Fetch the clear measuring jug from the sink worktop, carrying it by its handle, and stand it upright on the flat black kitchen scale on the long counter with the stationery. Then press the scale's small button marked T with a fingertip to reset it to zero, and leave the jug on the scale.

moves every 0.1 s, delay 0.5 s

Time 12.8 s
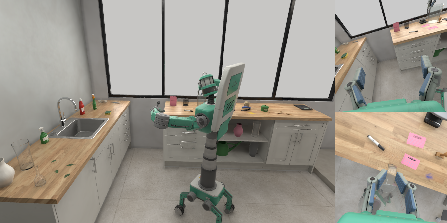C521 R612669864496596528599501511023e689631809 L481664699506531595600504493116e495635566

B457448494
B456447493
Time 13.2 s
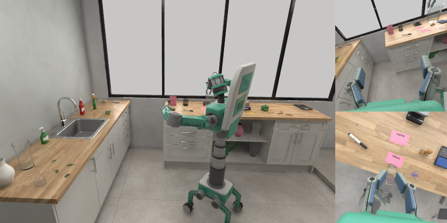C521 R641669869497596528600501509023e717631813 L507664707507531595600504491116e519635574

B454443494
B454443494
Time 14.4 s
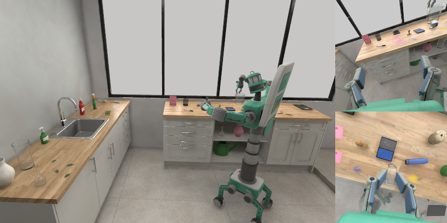C521 R746669887498596529600501503023e818631826 L602664733513531594599504485116e606635599

B453443493
B453443493
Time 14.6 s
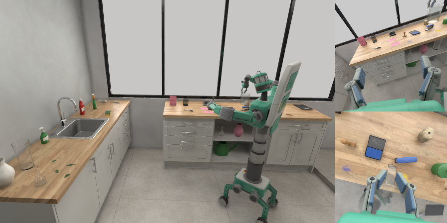C521 R765669889498596529600501502023e836631828 L619664737514531594599504484116e621635603

B454444493
B455445493
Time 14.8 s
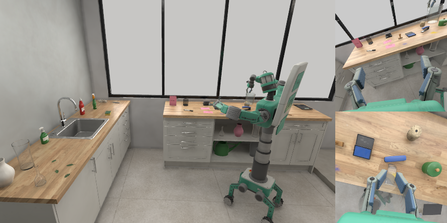C521 R783669892499596529600501501023e854631829 L636664741515531594598504483116e637635606

B456446494
B457447494
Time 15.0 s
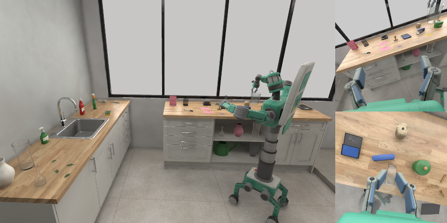C521 R802669894499596529600501500023e871631830 L653664744516531594598504482116e652635610

B458449494
B459451494
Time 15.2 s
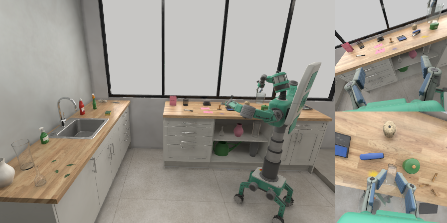C521 R820669895499596529600501499023e889631831 L670664748517531593598504481116e667635613

B460451494
B461453494
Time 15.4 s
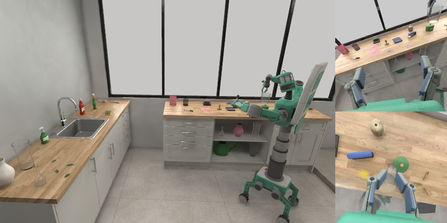C521 R837669897500596529600501498023e906631832 L686664751518531593598504480116e682635616

B463455495
B464456495
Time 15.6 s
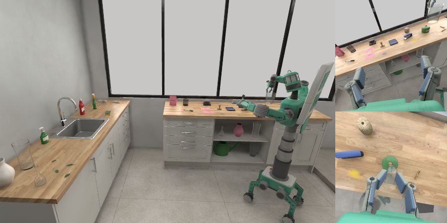C521 R854669898500596529600501497023e922631833 L701664754519531593598504479116e696635619

B466458495
B467460495
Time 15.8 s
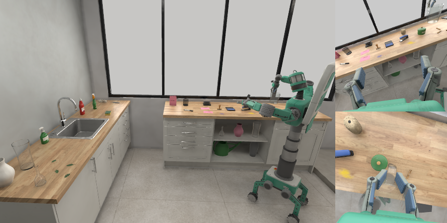C521 R870669899500596528600501496023e937631833 L716664756520531593597504478116e709635621

B469462495
B471464496
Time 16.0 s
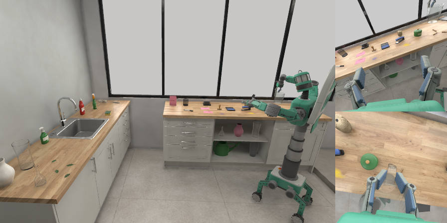C521 R885669900500596529600501495023e951631833 L729664758520531593597504477116e722635624

B473467496
B474469496
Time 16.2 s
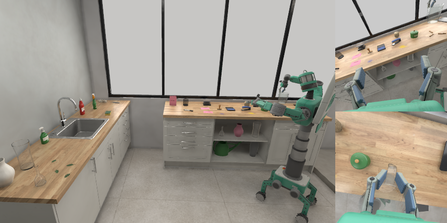C521 R899669901501596529600501494023e965631834 L742664760521531593597504476116e734635626

B476471497
B478473497
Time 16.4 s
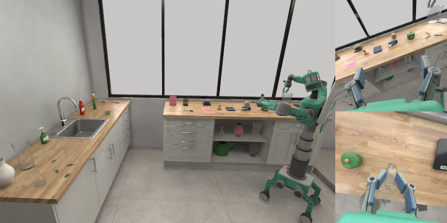C521 R912669901501596528600501494023e977631834 L754664762522531592597504476116e745635627

B480476497
B482478497
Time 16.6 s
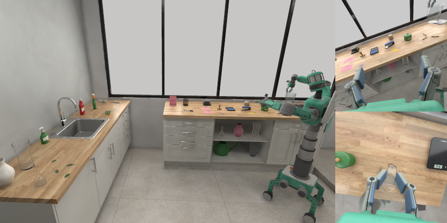C521 R923669902501596529600501493023e988631834 L765664763522531592597504475116e754635629

B485481498
B487483498
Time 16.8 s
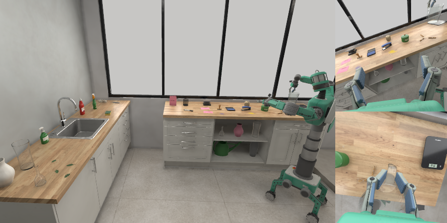C521 R933669902501596528600501492023e998631833 L774664765523531592597504475116e763635630

B489486498
B490489499
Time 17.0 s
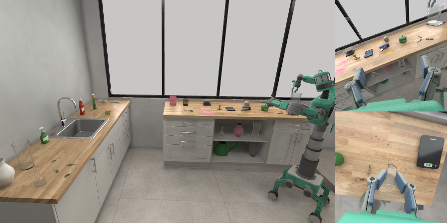C521 R942669902501596529600501492023e999631833 L782664765523531592597504474116e770635631

B493491499
B495494499
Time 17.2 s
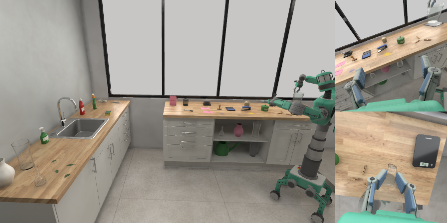C521 R949669902501596528600501491023e999631833 L788664766524531592596504474116e776635632

B497497500
hold
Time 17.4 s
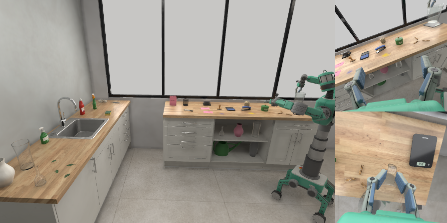C521 R954669902501596528600501491023e999631833 L793664767524531592596504473116e780635632

hold
hold
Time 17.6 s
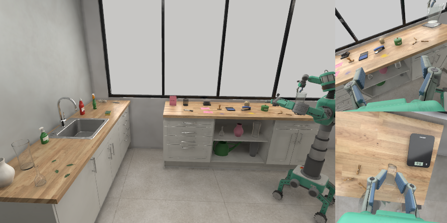C521 R958669902502596528600501491023e999631833 L797664767524531592596504473116e784635633

hold
hold
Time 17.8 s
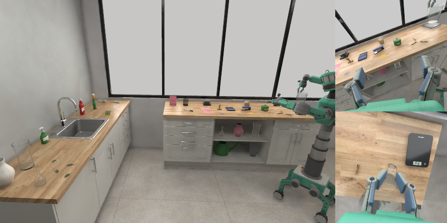C521 R960669902502596529600501491023e999631833 L799664767524531592596504473116e785635633

hold
B504494500
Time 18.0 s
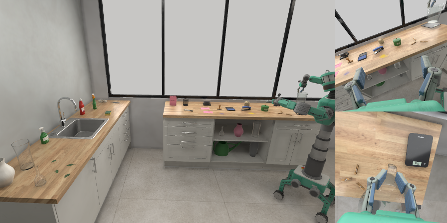C521 R961669902502596528600501491023e999631833 L799664767524531592596504473116e786635633

B513483500
B520473500
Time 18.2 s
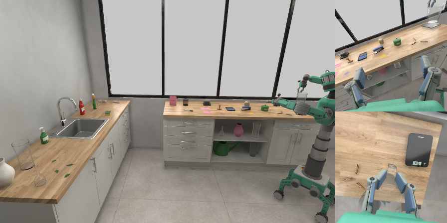C521 R960669902502596529600501491023e999631833 L799664767524531592596504473116e786635633

B522469500
B518474500
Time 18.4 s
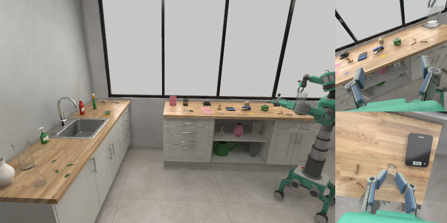C521 R960669902502596529600501491023e999631833 L799664767524531592596504473116e786635633

B510487500
hold
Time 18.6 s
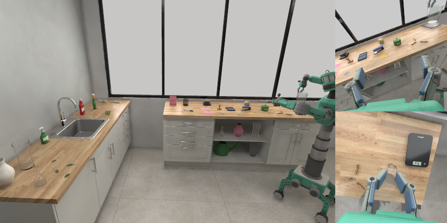C521 R960668902502596529600501491023e999631834 L799664767524531592596504473116e786635634

hold
hold
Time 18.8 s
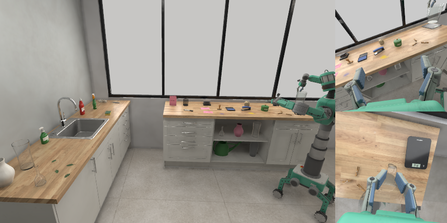C521 R960667908502596530600501491023e999631840 L799665772524530592596504473116e787635641

hold
hold
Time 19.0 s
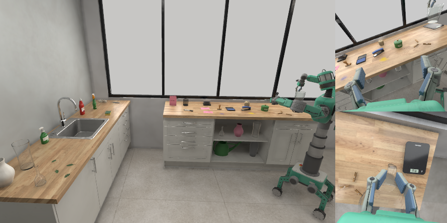C521 R964670919502596528600501491023e999631848 L802665783524532592596504473116e789634649

hold
hold
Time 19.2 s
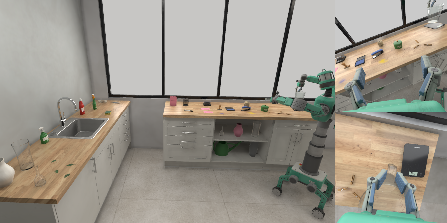C521 R967671921501596527600502491023e999631849 L805664786524533591596505473116e790635649

hold
hold
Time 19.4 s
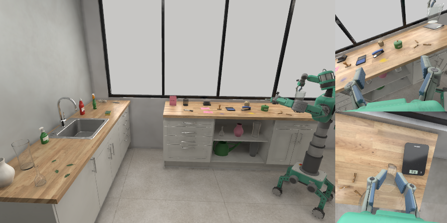C521 R963668917502596529600501491023e999630848 L802664782524531592596504473116e789637647

R507497505e499505503
R515497511e501511504 L499499497
